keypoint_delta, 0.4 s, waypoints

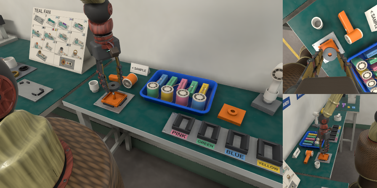R -132 423 617, 2 100 1, 84 -3 55, 52. Camera 515, -3 62 79, 100 4 0

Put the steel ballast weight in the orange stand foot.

R501509500501499505488502495
